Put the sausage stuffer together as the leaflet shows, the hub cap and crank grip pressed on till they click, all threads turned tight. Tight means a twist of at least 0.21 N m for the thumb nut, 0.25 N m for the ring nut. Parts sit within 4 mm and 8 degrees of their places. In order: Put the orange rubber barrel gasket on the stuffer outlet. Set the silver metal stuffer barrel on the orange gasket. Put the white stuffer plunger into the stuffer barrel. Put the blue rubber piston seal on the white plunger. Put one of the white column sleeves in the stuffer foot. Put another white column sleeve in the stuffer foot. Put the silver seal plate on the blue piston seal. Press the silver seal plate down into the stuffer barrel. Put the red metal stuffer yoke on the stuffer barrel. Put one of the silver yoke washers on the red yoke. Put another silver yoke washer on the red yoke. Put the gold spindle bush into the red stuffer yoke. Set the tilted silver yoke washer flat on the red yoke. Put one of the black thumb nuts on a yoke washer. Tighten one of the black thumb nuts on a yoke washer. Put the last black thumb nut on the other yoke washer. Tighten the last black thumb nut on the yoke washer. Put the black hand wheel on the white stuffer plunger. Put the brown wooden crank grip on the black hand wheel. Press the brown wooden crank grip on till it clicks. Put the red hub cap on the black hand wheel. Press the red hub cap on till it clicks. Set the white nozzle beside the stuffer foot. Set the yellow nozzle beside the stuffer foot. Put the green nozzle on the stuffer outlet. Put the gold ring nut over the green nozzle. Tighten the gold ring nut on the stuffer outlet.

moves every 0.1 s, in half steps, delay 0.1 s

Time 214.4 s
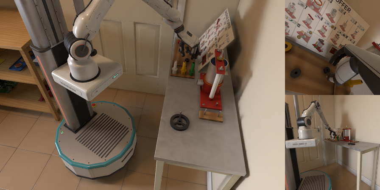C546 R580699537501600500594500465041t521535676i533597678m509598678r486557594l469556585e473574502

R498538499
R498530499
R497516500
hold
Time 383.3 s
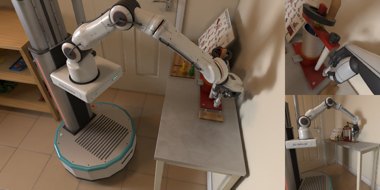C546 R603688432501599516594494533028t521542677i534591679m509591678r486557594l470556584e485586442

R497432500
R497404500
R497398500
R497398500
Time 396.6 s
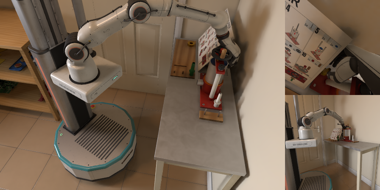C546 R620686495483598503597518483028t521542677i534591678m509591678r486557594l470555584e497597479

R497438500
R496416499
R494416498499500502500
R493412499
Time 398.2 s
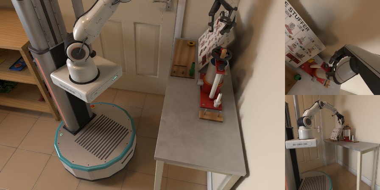C546 R598631496483591462598510480036t522538677i534595678m509595678r486557594l470555584e477575490

R458510518462498503500
R462512519462496503500
R464516520462496503500
R462528519463496502500
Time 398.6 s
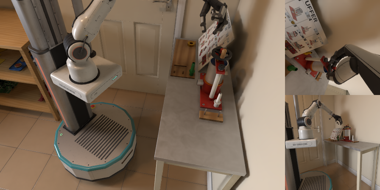C546 R590633499484577438598505480036t522538677i534595678m509595678r486557594l470555584e474574496

R464546520465498503500
R468574518469498504500
R477598513475498503500
R484610508482498501500
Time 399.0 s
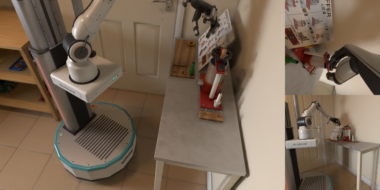C546 R583644502485560422598501481036t522538677i534595678m509595678r486557594l470555584e474578503

R491608505487498500500
R493604502492500501500
R494602501494500501500
R496594502496498502500
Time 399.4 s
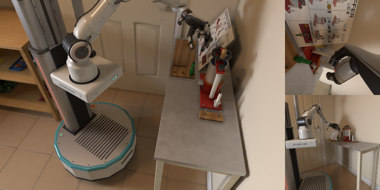C546 R582668503484552416598500482036t522538677i534595678m509595678r486557594l470555584e480588509

R497580500497498500500
R497548500
hold
hold
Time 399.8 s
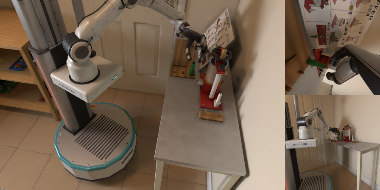C546 R581682503485550415598500482036t522538677i534595678m509595678r486557594l470555584e483593511

hold
R498514499
R498530499
R498540499
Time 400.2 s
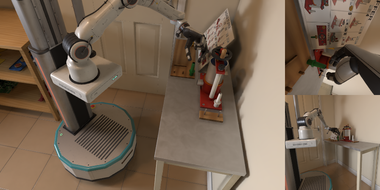C546 R581684503485551415598500483036t522538677i534595678m509595678r486557594l470555584e484595512

R498538499
R498536499
R498532499
R498518499
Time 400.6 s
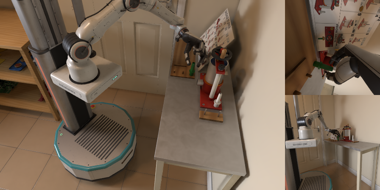C546 R582692503485550415598500482036t522538677i534595678m509595678r486557594l470555584e486599513

R497506498500500500500
hold
Rt500505500i500496500m500497500
Rt500507500i500494500m500492500
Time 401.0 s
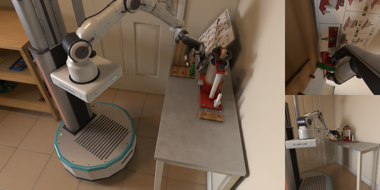C546 R581694503485550415598500482034t522539677i534594678m509594678r486557594l470555584e486600513

Rt500507500i500494500m500490500
Rt500506500i500494500m500495500
Rt500502499i500498499m500500499
Rt500508498i499495499m500497499r499500498l500501499
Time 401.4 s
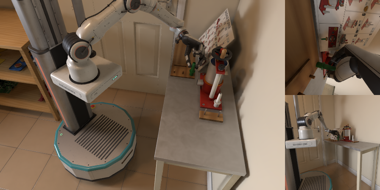C546 R581694503485550415598500482019t522546677i534587678m509586678r486557594l470555584e486600513

Rt501515496i499492498m500493498r499500496l501500496
Rt501519494i499490497m500491497r500500496l501501496
Ri499490497r500500496l501501496
Rt501516495r500500496l501501496
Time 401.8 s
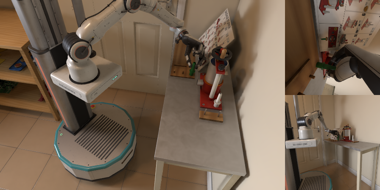C546 R581694503485550415598500482014t522550676i534586678m509584677r486557590l470556580e486600513

R497494500t501515496r500501496
R497480500t501514496i498491497m499493497r500501496l500501497
R498464499t501513496r500501496l500501497
R498456499t501512497i498492498m499494498r500501496l500501497
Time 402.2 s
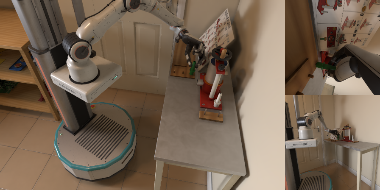C546 R581690503485550415598500483015t522549676i534586678m509584677r486558584l470558576e485598512

R498460499t501511497i499493498m500495498r500501497l500501497
R498474499r499502498
Rt501510497i499494498m500496498r499502498l500501499
Rt501509497
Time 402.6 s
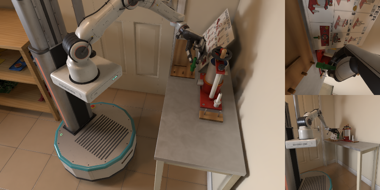C546 R581685503485551415598500482015t522549676i534586678m509584677r486560580l469559573e484595511

Rt501508498m499497499r500502499
R494496498500502497500
R477490487504508488500t501511497m500496498
R459482475510516477500
R446480468514524466500i499493498m500495498
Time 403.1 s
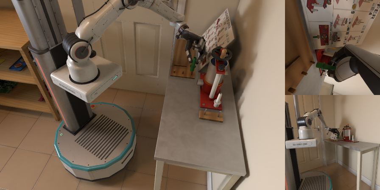C546 R578684501485553417597494478015t522549676i533586678m509584677r486561580l469559573e481590510

R445486467515530458500
R446496468515532456500
R448502469513532454500
R452508470512530453500
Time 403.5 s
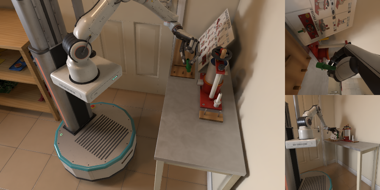C546 R567683495487568428584469456015t522549676i534585678m509584677r486561580l469559573e476582507

R458512472510528452500
R461516475510528452500
R465520477510526452500
R469524475508526451500
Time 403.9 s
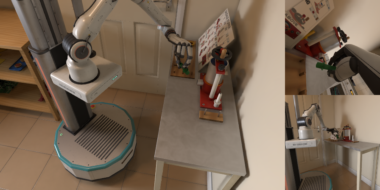C546 R559687490501577436557447437015t522549676i534585678m509584677r486561580l469559573e474581507

R473524476507524449500
R476524476505522448500
R480524477505522448500
R485528473505520448500
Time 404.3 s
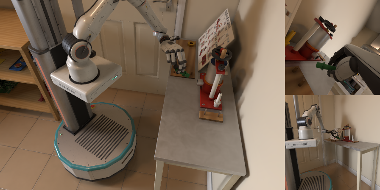C546 R555692485521576439522435427015t522549676i534585678m509584677r486561580l469559573e477585510

R493528474505518448500
R503530474504516447500t501510497i499494498m500496499
R514532473505516445500
R528534474503512451500
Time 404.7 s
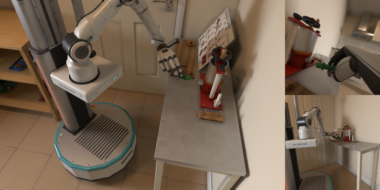C546 R555697480540568438490436424015t522549676i534585678m509584677r486561580l469559573e481591511

R535532479503510461500
R523520487503506477500
hold
hold
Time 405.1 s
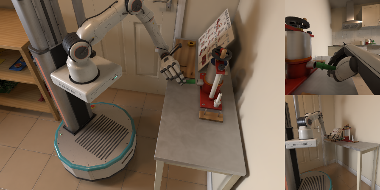C546 R562703475553555436466444424015t522549676i534585678m509584678r486561580l469559573e488602512

hold
R502500501498498499500
R504504501498498496500
R506504499
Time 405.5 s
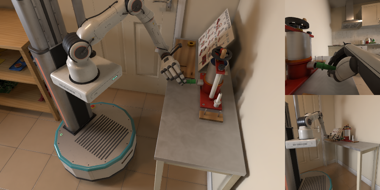C546 R563703476554555436467444424015t522549676i534585678m509584678r486561580l469559573e488603512

R505500497
R505498497
R504498498
R501500498
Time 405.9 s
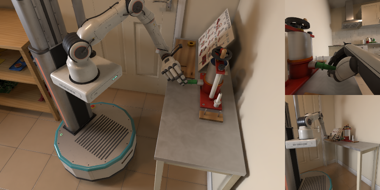C546 R564704475554554436466444424015t522549676i534585678m509584678r486561580l469559573e489604512

R500504500
R500506500
hold
R501496498502500507500
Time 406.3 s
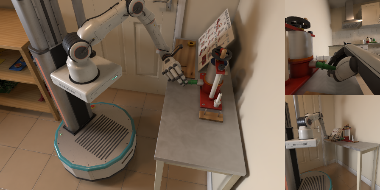C546 R565705475554554436466444424015t522549676i534586678m509584678r486561580l469559573e489605512

R501488498504500514500
R502482497504500518500
R504480498504500521500
R507480498505500519500
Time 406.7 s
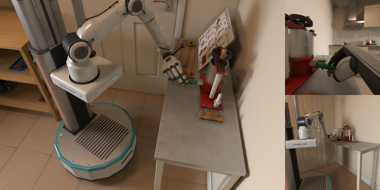C546 R565703475548561437472443423015t522549676i534586678m509584678r486561580l469559573e488600510

R505482497503500515500
R504488498
R501494498500500503500
hold
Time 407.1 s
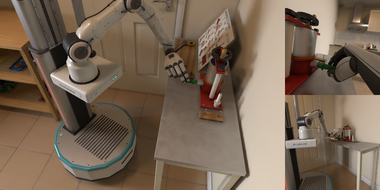C546 R566700475542566438478442422015t522549676i534586678m509584678r486561580l469559573e487597509

hold
R510500497
R519500495
R525498494
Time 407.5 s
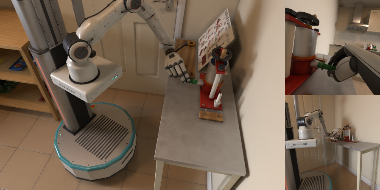C546 R568701475542567438478442422015t522549676i534586678m509584678r486561580l469559573e488599508

R522498495t501507498i499495498m500497498
R512498494t500502500i500498500m500499500
Rt500499500i500501500m500501500
Rt500499500i500502500m500501500
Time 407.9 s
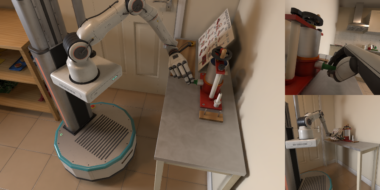C546 R572701474542567438478442422016t521548677i534586678m509584678r486561580l469559573e489600507

Rt501499500i500502500m500502500
Rt501498500i500503500m500503500
Rt500495500i500505500m500506500r500499502l500499502
Rt500491500i500508500m500509500r500500505l500500504
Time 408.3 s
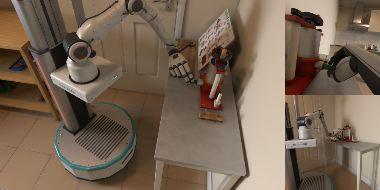C546 R572700474542567438478442422022t522545677i534589678m509587678r486561580l469559573e489600507

Rm500508500r500497508l500499505
Rr500499504l502496506
Rr500496506l502496505
Rt500499500r500498505l501498504
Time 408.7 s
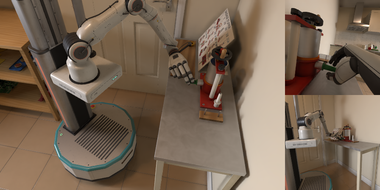C546 R572700474542567438478442422038t522537677i534596678m509596678r486559587l470556580e489600507

Rl500501504
Rr500500503l500500502
Rr500500502l500500502
hold
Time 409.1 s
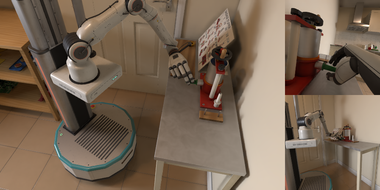C546 R572700474542567438478442422038t522537677i534596678m509596678r486557593l470555584e489600507

hold
R490474503t500494500i500506500m500506500
R487450507t500489500i500511500m500511500
R499448524506494502500t500489500i500511500m500511500
R515466545508488506500
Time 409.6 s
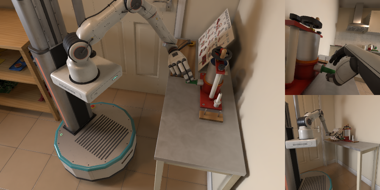C546 R570694475543567439478442421055t522529677i534605678m509605678r486557594l469555585e486593507

R532470569510484510500
R539472587513482510500
R537474592514480511500t500499500
R534476596514478511500
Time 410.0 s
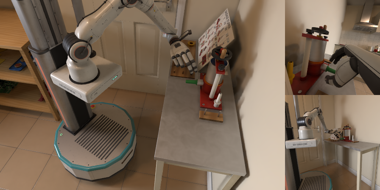C546 R576689489544574449490447416063t521525677i534609678m509609678r486557594l469555585e483591509

R529478596516476512500
R522482599517476514500
R515488601519474515500
R508494600520472513500
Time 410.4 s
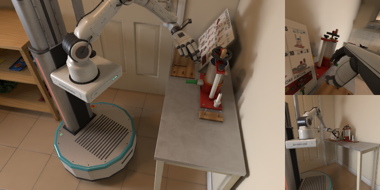C546 R583685514543584466512458410064t521524677i534609678m509609678r486557594l469555585e478589513

R504498602520472513500
R501502602519472515500
R503508599519474515500
R508512600519474512500
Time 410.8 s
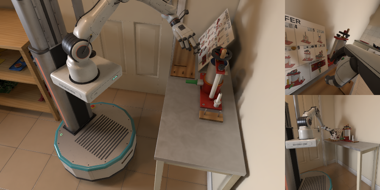C546 R584686538538591486534472410064t521524677i534609678m509609678r486557594l469555585e475588516

R513516600517476511500
R516518599516480512500
R520520597514482511500
R524522598515482510500
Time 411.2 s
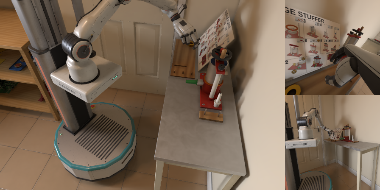C546 R587690561530595501550485414064t521524677i534609678m509609678r486557594l469555585e476596522

R526526597514482508500
R528528593514482508500
R527528579512484507500
R524524560509488505500
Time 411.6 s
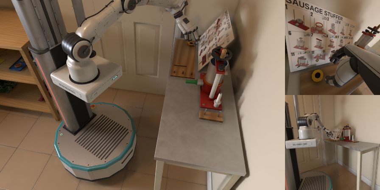C546 R592696582522597513561496421064t521524677i534609678m509609678r486557594l469555585e481614528

R514516537
hold
R500498500504498498500
R500498497
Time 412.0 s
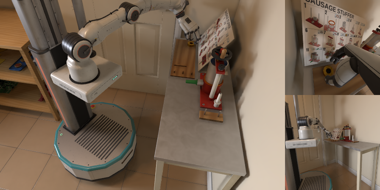C546 R594699589520597516564499423064t521524677i534609678m509609678r486557594l469555585e482623530

hold
hold
hold
R498498496
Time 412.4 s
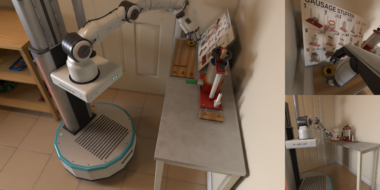C546 R594699589520596517564500423064t521524677i534609678m509609678r486557594l469555585e482621529

R499498494
hold
hold
hold
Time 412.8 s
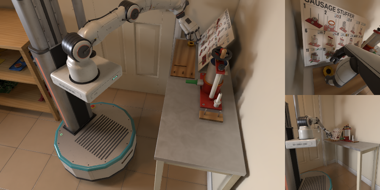C546 R595699589520596517564500423064t521524677i534609678m509609678r486557594l469555585e482621529

R498514499
R498530499
R497538498
R497532498
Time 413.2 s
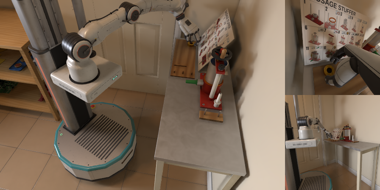C546 R595704589520596517564500423064t521524677i534609678m509609678r486557594l469555585e483624530

R497518498
R498504499
hold
Rt500503500i500497500m500498500
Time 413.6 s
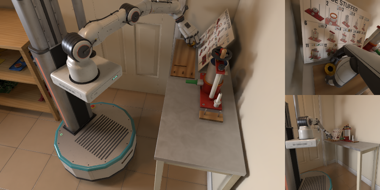C546 R595706589520596517564500423064t521524677i534609678m509609678r486557594l469555585e483625530

Rt500505500i500495500m500495500
Rt500505500i500495500
Rt500505500i500495500m500496500
Rt500504500i500495500m500496500
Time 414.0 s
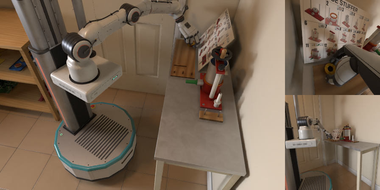C546 R595707589520596517564500423055t522528677i534604678m509604678r486557594l469555585e483625530

Rt500499500i500495500m500496500
Ri500499500m500496500
Rm500496501
Rt500499500m500496501
Rm500495500
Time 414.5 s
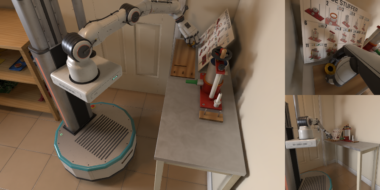C546 R595706589520596517564500423050t521527677i534600678m509597678r486557594l469555585e483625530

Rm500494500
Rt500505499i500498499m500498499
Rt501514498i499494499m499495498r500501497l501501497
Rt501523496i499490498m499492496r500500496l501501496
Rt501523495i499490498m499489496r500500496
Rt501523495i499489498m500488496r500500496l501501496
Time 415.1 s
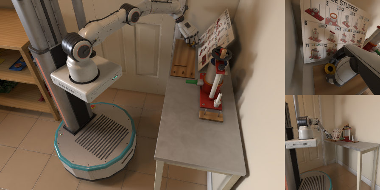C546 R595707589520596517564500423045t521531676i534598678m509595678r486557590l470556581e483625530

R497496498r500500496
R497484498r500501496l501501497
R498470499r500501496l500501497
R498460499
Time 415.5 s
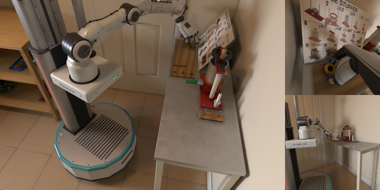C546 R594705589520596517564500423043t521532676i534596678m509596678r486557585l470557577e483623530

R498462499t501521495i499493498m499485495r499501496l500501497
R498478496
R498488496r499501497l500501497
hold
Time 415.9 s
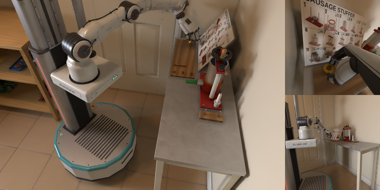C546 R594699589520596517564500423038t522534676i533592677m508595678r486558581l470559574e482621529

Rt501519496i499494499m500488497r500502499
R498500499i500496500m500497500
Rt500504500i500496500m500497501r500502499
Rt498488505i501504503m501503504r500497514l501496512
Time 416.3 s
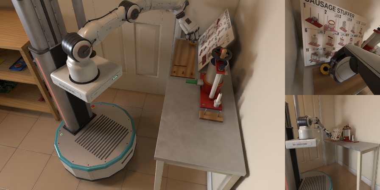C546 R595699589520596517564500423005t523556671i532584675m508580674r486560580l469559572e482621529

R497498498t498490505i501503503m501502504
Rt499495504i501500502m501499503
Rt500503501i501495500m500496500
Rt500506500i500494500m500494500l500500501
